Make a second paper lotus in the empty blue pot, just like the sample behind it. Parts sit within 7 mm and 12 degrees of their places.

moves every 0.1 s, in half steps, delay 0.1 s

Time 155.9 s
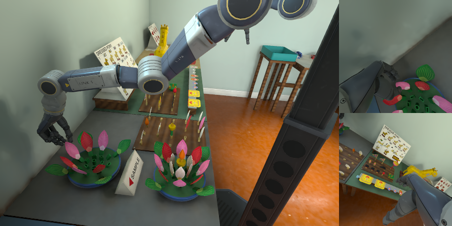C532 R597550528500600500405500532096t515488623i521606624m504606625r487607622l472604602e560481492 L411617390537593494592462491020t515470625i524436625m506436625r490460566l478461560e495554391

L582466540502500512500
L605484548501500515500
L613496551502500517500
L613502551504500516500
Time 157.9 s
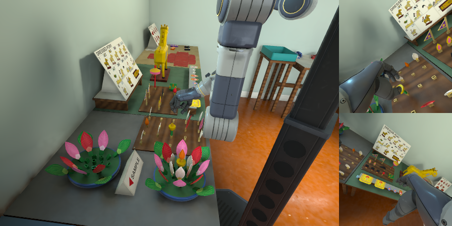C532 R597550529500600500405500532096t515488623i521606624m504606625r487607622l472604602e559481492 L527616446474597503596526490020t515470625i524436625m506436625r490460566l478461560e541576367

L559540525
L527554513
L503558505500500496500
L489558501499500494500
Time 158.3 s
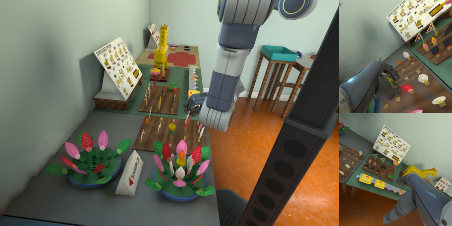C532 R598550529500600500405500532096t515488623i521606624m504606625r487607622l472604602e559481492 L535626450472596503595529491020t515470625i524436625m506436625r490460566l478461560e542576375

L484552500499500494500
L486544499500500496500
L492528498501500497500
L496514497
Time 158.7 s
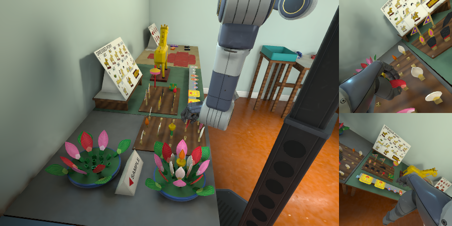C532 R597550529500600500405500532096t515488623i521606624m504606625r487607622l472604602e560481492 L532636450474597502596526491020t515470625i524436625m506436625r490460566l478461560e542576376

L499506498
hold
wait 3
L498500496
hold
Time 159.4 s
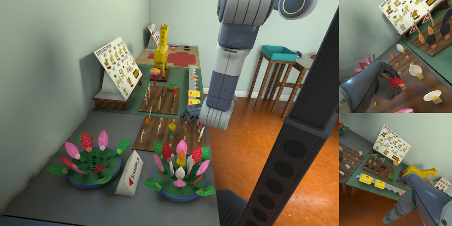C532 R598550529500600500405500532096t515488623i521606624m504606625r487607622l472604602e560481492 L532637451475597503596525491020t515470625i524436625m506436625r490460566l478461560e542576376

hold
L499498498
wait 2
Lt500494500i500504500m500505500
hold
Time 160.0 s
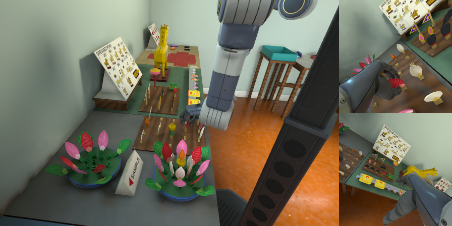C532 R598550529500600500405500532096t515488623i521606624m504606625r487607622l472604602e560481492 L531637451475597503596525491017t515469625i524437625m506437626r490460566l478461560e542576376

Lt500494500i500504500m500505500
Lt500495500i500504500m500506500
Lt500495500i500504500m500505500
Lt500495500i500504500m500506500
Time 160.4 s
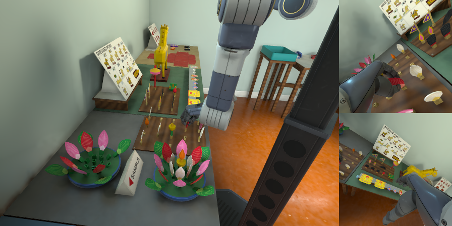C532 R598550529500600500405500532096t515488623i521606624m504606625r487607622l472604602e560481492 L531637451475597503596525490003t515462625i524443625m506444626r490460566l478461560e542576376

Lt500498499i500505500m500501499
Lt500500499i500505500
Lt500496499i500501500m500502499
Lt501493498m500504499r500500499l501500499
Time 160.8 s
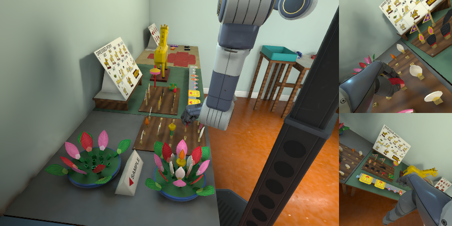C532 R598550529500600500405500532096t515488623i521606624m504606625r487607622l472604602e560481492 L531637451475597503596525490002t515462625i524446626m506445625r490460566l478461560e542576376

Lr500499498l501500498
L499500498t501494499i499501499l500500497
Li499502499r500500498
L499498498
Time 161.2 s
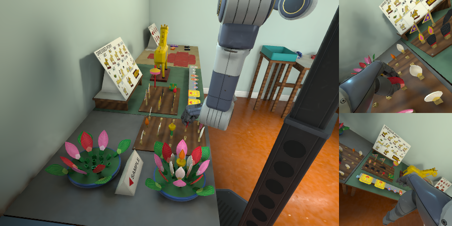C532 R598550529500600500405500532096t515488623i521606624m504606625r487607622l472604602e560481492 L531637451475597503596525490001t515461625i524444626m506445626r490459563l478461557e542576376

L499496498
L498490496
L498478496
L499464498
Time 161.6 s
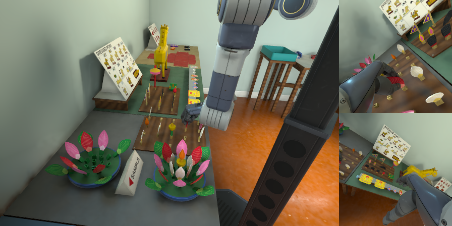C532 R598550529500600500405500532096t515488623i521606624m504606625r487607622l472604602e560481492 L531635451475597503596525490001t515460625i524444626m506445626r491460563l478461557e542576375

L489456506501504497500
L468452517499510494500
L442458531497518490500
L417472544497530486500
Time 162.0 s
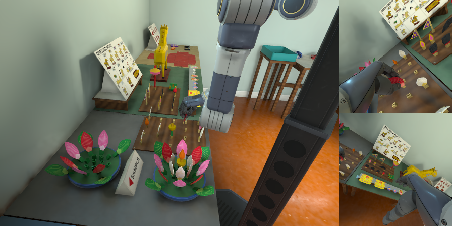C532 R598550529500600500405500532096t515488623i521606624m504606625r487607622l472604602e560481492 L524625455480598503596520483000t515460625i524444626m506446626r491460563l478461557e541576372

L402480545494542480500
L396482539493550479500
L403482527493556483500
L416484508492558486500
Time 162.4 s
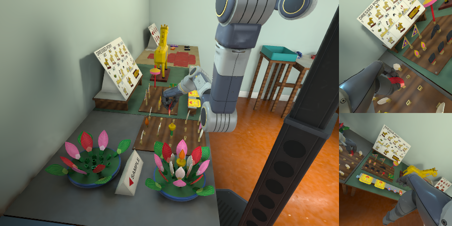C532 R597550529500600500405500532096t515488623i521606624m504606625r487607622l472604602e560481492 L503621463496600501586504449000t515460625i524444626m506446626r491460563l478461557e542576371

L426484494491560487500
L435486480490560490500t499496498m500502499r499499499
L442486467489562492500
L449488450487566493500
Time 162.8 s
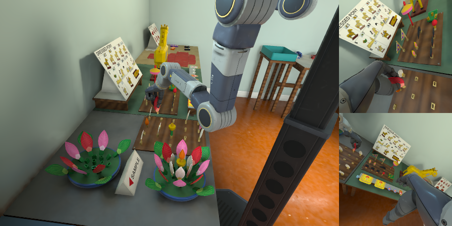C532 R598550529500600500405500532096t515488623i521606624m504606625r487607622l472604602e560481492 L487618458504600492549491414001t515461624i524444625m506446626r490459562l478461556e541576375

L452488435488568495500
L455488424489570497500e480496531
L457490414487570498500
L457492407487570500500
